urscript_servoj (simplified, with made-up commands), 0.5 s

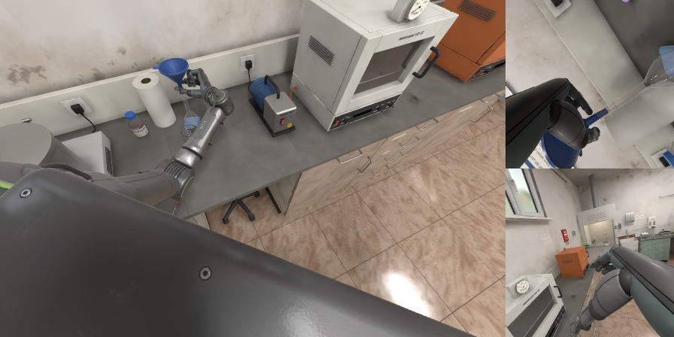R joints 35 79 135 43 -86 110, 613 -432 602, 72 33 -61, 59 -76 29, 114, tips 18 -13 147, 25 124 148, 5 125 149, -15 125 145, -33 123 122. L joints 28 15 75 -65 -69 -15, 715 573 214, -17 98 -5, -98 -17 4, 17, tips 17 -31 147, 18 -79 149, 8 -53 78, -12 -49 71, -26 -48 63. Torso joints 917. Camera 121 23 752, 50 19 -85, 36 -93 0
right: servoj([0.6083, 1.3739, 2.3569, 0.7444, -1.5060, 1.9265])
right: rq_move(0)
right: set_thumb([0.018, -0.013, 0.147])
right: set_index([0.025, 0.124, 0.148])
right: set_middle([0.005, 0.125, 0.149])
right: set_ring([-0.015, 0.125, 0.145])
right: set_little([-0.033, 0.123, 0.122])
left: servoj([0.4943, 0.2663, 1.3069, -1.1372, -1.1987, -0.2565])
left: rq_move(217)
left: set_thumb([0.017, -0.031, 0.147])
left: set_index([0.018, -0.079, 0.149])
left: set_middle([0.008, -0.053, 0.078])
left: set_ring([-0.012, -0.049, 0.071])
left: set_little([-0.026, -0.048, 0.063])
set_torso([0.917])

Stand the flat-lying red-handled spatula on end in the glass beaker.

right: servoj([0.6068, 1.3750, 2.3565, 0.7445, -1.5041, 1.9272])
left: servoj([0.5064, 0.2345, 1.3046, -1.1661, -1.2105, -0.2621])
left: rq_move(216)
left: set_thumb([0.018, -0.031, 0.147])
left: set_index([0.018, -0.080, 0.149])
left: set_middle([0.008, -0.052, 0.088])
left: set_ring([-0.012, -0.048, 0.078])
left: set_little([-0.025, -0.047, 0.071])
